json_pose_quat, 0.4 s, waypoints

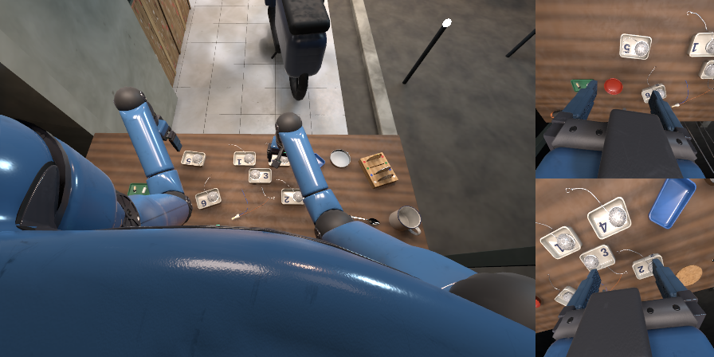R 490 38 963, 0 0 -100, 0 -100 0, 94. L 427 470 1027, 0 0 -100, 0 -100 0, 94. Base. Camera 84 9 1735, 38 9 -92, 22 -98 0
{"right": {"position": [0.490, 0.038, 0.963], "rotation": [0.001, -1.000, 0.000, -0.001], "gripper": 0.094}, "left": {"position": [0.427, 0.470, 1.027], "rotation": [0.001, -1.000, 0.000, -0.001], "gripper": 0.094}, "base": [0.000, 0.000, 0.000]}

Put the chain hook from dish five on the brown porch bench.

{"right": {"position": [0.491, 0.039, 0.962], "rotation": [0.000, -1.000, 0.000, 0.000]}, "left": {"position": [0.433, 0.472, 1.013], "rotation": [0.000, -1.000, 0.000, 0.000], "gripper": 0.054}, "base": [0.001, 0.000, 0.000]}
